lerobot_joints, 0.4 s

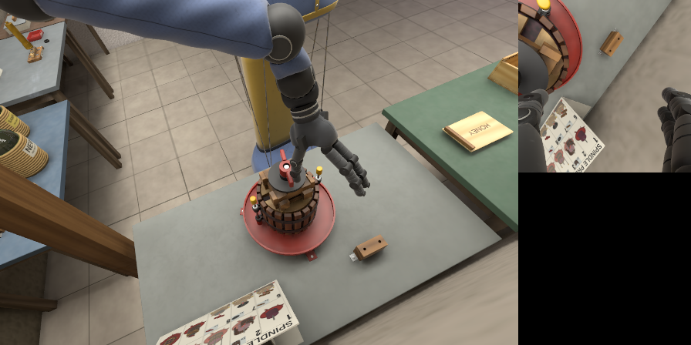R joints 103 60 -115 121 -57 -24 117, 757 -332 1097, 46 5 -88, 77 46 43, 152, tips 0 -91 177, 15 90 178, -15 91 178. Torso joints 878. Base. Camera 993 -583 1631, -54 18 -82, 47 87 -11
{"j1.pos": 103.0, "j2.pos": 59.6, "j3.pos": -115.3, "j4.pos": 120.8, "j5.pos": -57.0, "j6.pos": -23.7, "j7.pos": 117.1, "grip.pos": 100, "thumb_x.pos": 0.0, "thumb_y.pos": -91.0, "thumb_z.pos": 176.5, "index_x.pos": 15.2, "index_y.pos": 90.3, "index_z.pos": 178.1, "middle_x.pos": -15.2, "middle_y.pos": 90.6, "middle_z.pos": 178.3, "t1.pos": 878.0, "forward.pos": 0.0, "left.pos": 0.0, "turn_left.pos": 0.0}

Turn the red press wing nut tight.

{"j1.pos": 103.5, "j2.pos": 63.7, "j3.pos": -115.8, "j4.pos": 121.0, "j5.pos": -55.9, "j6.pos": -23.1, "j7.pos": 112.7, "grip.pos": 100, "thumb_x.pos": 0.0, "thumb_y.pos": -90.8, "thumb_z.pos": 177.0, "index_x.pos": 15.2, "index_y.pos": 89.7, "index_z.pos": 177.7, "middle_x.pos": -15.2, "middle_y.pos": 90.7, "middle_z.pos": 178.5, "t1.pos": 877.8, "forward.pos": 0.2, "left.pos": 0.1, "turn_left.pos": 0.1}
